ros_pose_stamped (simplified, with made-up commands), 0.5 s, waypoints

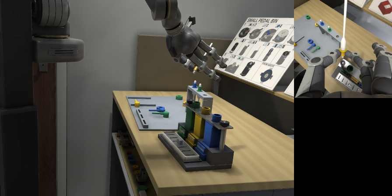R 412 -417 1082, 70 7 -72, 13 -99 3, 9, tips 0 -17 175, 30 95 176, 0 15 177, -30 102 174. Base. Camera -450 -1146 1234, 64 73 -24, 76 -65 6
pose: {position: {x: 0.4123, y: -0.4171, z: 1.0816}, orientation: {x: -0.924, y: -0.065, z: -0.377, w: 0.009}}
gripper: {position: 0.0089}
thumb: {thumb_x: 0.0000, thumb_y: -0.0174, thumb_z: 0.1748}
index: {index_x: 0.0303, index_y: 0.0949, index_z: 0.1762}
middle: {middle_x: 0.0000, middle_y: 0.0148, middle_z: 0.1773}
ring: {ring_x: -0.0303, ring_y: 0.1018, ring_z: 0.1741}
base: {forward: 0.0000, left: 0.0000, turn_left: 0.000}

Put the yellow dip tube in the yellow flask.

pose: {position: {x: 0.3894, y: -0.4502, z: 1.0994}, orientation: {x: -0.814, y: 0.329, z: -0.433, w: 0.203}}
gripper: {position: 0.0000}
thumb: {thumb_x: 0.0000, thumb_y: -0.0058, thumb_z: 0.1701}
index: {index_x: 0.0303, index_y: 0.0945, index_z: 0.1763}
middle: {middle_x: 0.0000, middle_y: -0.0035, middle_z: 0.1691}
ring: {ring_x: -0.0303, ring_y: 0.1087, ring_z: 0.1695}
